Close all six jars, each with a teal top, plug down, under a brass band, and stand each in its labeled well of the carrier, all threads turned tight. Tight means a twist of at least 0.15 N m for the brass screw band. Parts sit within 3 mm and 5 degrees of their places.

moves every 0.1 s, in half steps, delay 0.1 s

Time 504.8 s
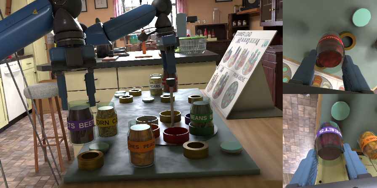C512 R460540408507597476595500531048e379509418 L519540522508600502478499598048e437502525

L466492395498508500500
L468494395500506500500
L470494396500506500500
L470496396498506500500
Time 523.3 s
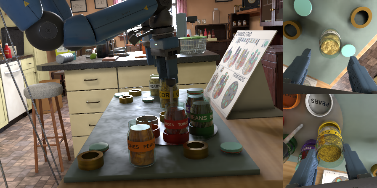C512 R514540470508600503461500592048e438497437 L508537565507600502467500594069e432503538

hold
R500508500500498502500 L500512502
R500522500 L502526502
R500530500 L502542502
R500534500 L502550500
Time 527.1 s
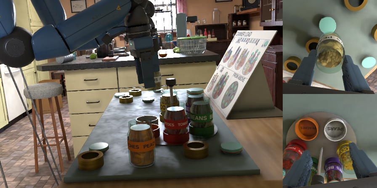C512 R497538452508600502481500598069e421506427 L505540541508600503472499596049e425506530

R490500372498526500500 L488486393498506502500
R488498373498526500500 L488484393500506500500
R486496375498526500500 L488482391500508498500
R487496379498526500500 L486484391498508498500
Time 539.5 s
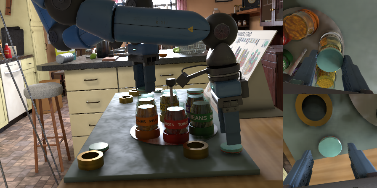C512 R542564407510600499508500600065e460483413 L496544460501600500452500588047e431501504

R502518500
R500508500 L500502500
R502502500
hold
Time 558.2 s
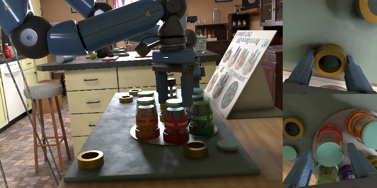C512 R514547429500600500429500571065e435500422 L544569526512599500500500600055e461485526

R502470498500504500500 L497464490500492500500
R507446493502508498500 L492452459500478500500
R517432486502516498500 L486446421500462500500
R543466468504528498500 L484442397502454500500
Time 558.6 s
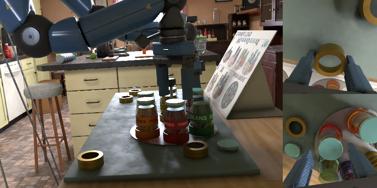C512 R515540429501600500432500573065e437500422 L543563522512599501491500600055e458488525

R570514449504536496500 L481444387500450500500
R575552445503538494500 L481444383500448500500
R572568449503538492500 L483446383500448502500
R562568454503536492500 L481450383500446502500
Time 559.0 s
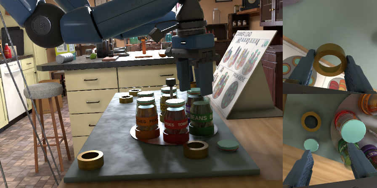C512 R528541420504600502452500588065e446494419 L539550498511599506456500590055e455490513

R551560461501532494500 L479456383498446500500
R536544475501524494500 L479466383498450498500
R523526484500514496500 L480480393500456500500
R509512491500506498500 L485490421500466500500
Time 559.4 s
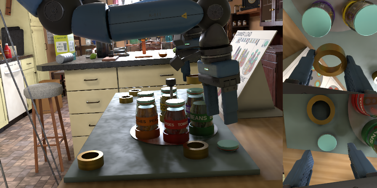C512 R539553411509600503474500596065e454488415 L535541473508599510424500565055e457483500

R502504498 L491496451498478500500
L496498478498490500500
hold
hold
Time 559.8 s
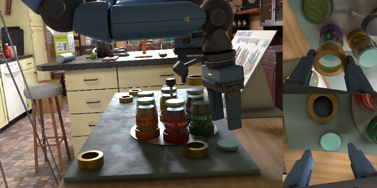C512 R540555410510600503476500597065e455487414 L533539460506599511414499551055e460478493

hold
R500512500 L498508500
R502528500 L498518500498500500500
R504542502 L498526500
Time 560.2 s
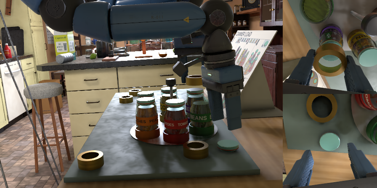C512 R540556410510600502476500597065e456487415 L533540460506599511414500551055e459478493

R506548503 L498528502
R504544502 L500526502
R504532502500500498478 L500520502500502500514
R502518500 L500510500
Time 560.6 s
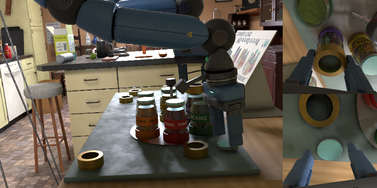C512 R541566411509600502476500597065e460482414 L532546460506599510414500551055e460478493

R500506500 L498502500
L498494500
L500482500500498500470
L500472500500488500500
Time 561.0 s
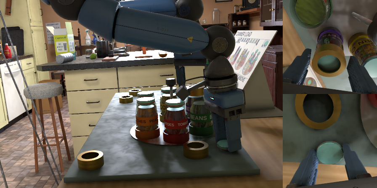C512 R542569411510599502476500597047e461481414 L532547461506599510414500551069e460478493

R500502500500500500495 L500468500498476500500
L498478498496452500500
L498492500494430503500
L500500500492422503500
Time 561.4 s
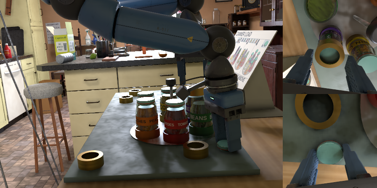C512 R542569411510599502476500597047e462481414 L532541460504599509405501532053e460478493

L500500498492422501500
L500502500494420499500
L500502500494420499500
L500502498494424497500
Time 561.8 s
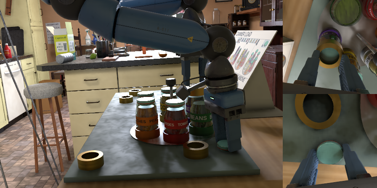C512 R542569411510599502476500597047e462481414 L532541460499600504404500473038e462476494

L502500498496432496500
L502500500498450498500
L502500500498468498500
L500506500498484498500
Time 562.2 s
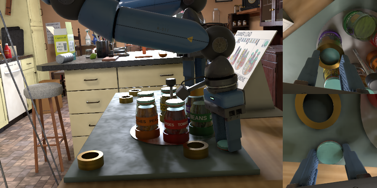C512 R542569411510599502476500597047e462481414 L532541460500600501428500430038e461478496

L500510500500500500500
L500512500500528500500
L500512500500556500500
L500512500500582500500
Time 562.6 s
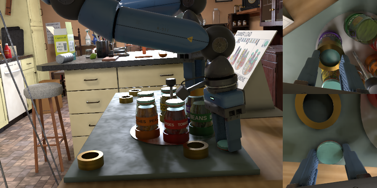C512 R542569411510599502476500597047e462481414 L532543460500600500427500431038e461478496

L500512500500600500500
L500512500500606500500
L500512500500608500500
L500512500500608500500
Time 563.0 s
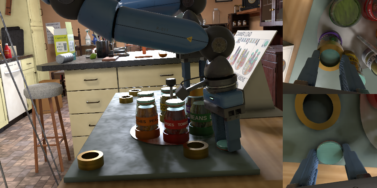C512 R541569411510599502476500597047e462481414 L532543460500600500400500493038e461478496

L498512500500608500500
L498512500500608500500
L498512500500606500500
L498514500500606500500
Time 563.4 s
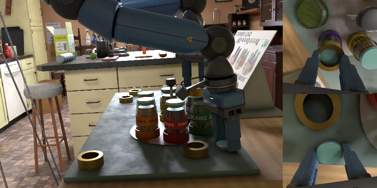C512 R541569411510599502476500597047e462481414 L532543460500600500426500568038e461478496

L498514500500608500500
L498514500500608500500
L498514500500608502500
L498514500500608502500
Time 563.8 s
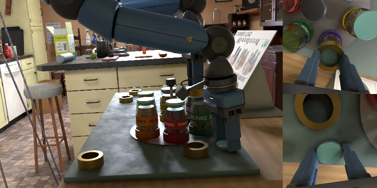C512 R541569411510599502476500597047e462481414 L532543460501600500498500600038e461478496

L498514502500608500500
L498514502500608500500
L498514502502606500500
L498514502502608500500
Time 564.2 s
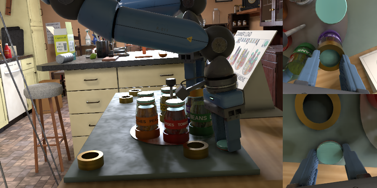C512 R541569411510599502476500597047e462481414 L532543460500600500571500571038e461478496

L498514502500608500500
L498514502500608500500
L498514502502608500500
L498514502502608500500
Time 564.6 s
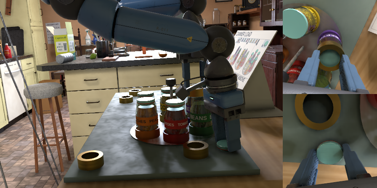C512 R541569411510599502476500597047e462481414 L532543460500600499600500498038e461478496

L498514502500606500500
L498514502500606500500
L500514502500608500500
L500514502500608500500
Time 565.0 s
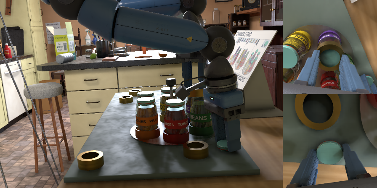C512 R541569411510599502476500597047e462481414 L532543460500600500568500427038e461478496

L500514502500604500500
L500514502500592500500
L500514502500574500500
L500514502500542500500
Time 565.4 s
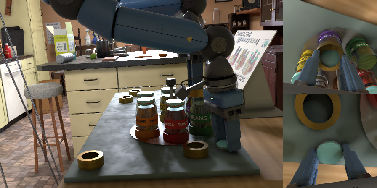C512 R541569411511599502476500597047e462481414 L532544460500600500499500400038e461477496

L500514502500516500500
hold
hold
hold
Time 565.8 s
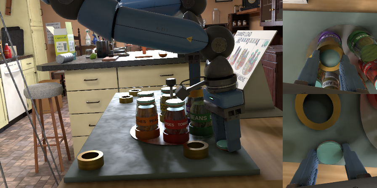C512 R541569411510599502476500597047e462481414 L532544460500600500480500402038e461477496

hold
hold
R504504500
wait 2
R504486500500502500500 L500504502
R504464496500506500500 L500498502500496500500
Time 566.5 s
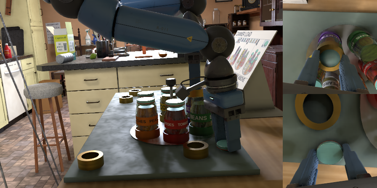C512 R541569411510599502476500597047e462480414 L532544460500600500480500402038e461477496

R496436478500518500500 L500496500500474500500
R484414461500532500500 L498494500500450500500
R477404450500538500500 L496494500500426500500
R477402446500540502500 L496496500500406500500
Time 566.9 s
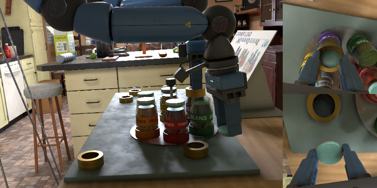C512 R541556406511599501490500599047e455487413 L533543460500600500500500400038e461478496

R484422455500534502500 L498498500500396500500
R491452471500522502500 L500500500500394500500
R496478484500512502500 L502502500500394500500
L502500500500394500500
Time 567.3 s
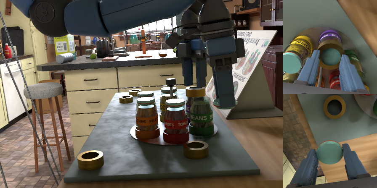C512 R537539397510599499513500599047e452489410 L532542460500600500568500427038e461478496

R500498500 L500500500500394500500
L498498500500394500500
L498498500500394500500
L498500500500394500500
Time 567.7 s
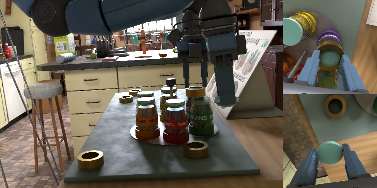C512 R537538396510600499516500599047e453489410 L532543460500600500600500499038e461478496

L500500500500394500500
L500500500500394500500
L500500500500394500500
L498500500500394500500
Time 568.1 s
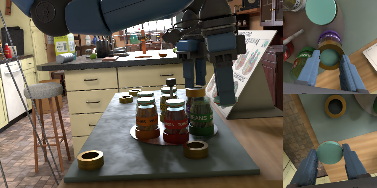C512 R537538396510600499516500599047e453489410 L532543460500600500569500572038e461478496

L498498500500394500500
L498498500498394500500
L500500500498394500500
L500500502500394500500
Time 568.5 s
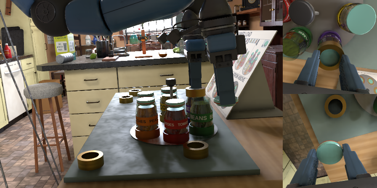C512 R537538396510600499516500599047e453489410 L532543460500600500496500600038e461478496

L500502500500394500500
L500504500500396500500
L500504500500408500500
L500504500500426500500
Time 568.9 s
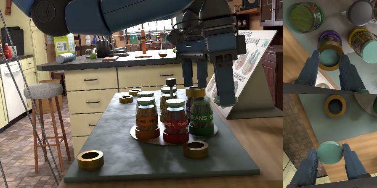C512 R537538396510600499516500599047e453489410 L532543460500600500425500566038e461478496

L498506500500474500500
L498512500500532500500
L498514500500574500500
L498514502500596500500
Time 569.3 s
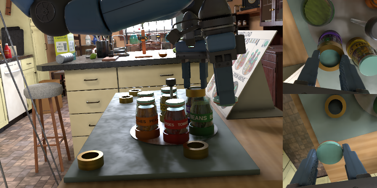C512 R537538396510599499516500599047e453489410 L532544460500600500414500550038e461478496

L498514502500606500500
L498514500500608500500
L498514500500608500500
L498514502500608500500
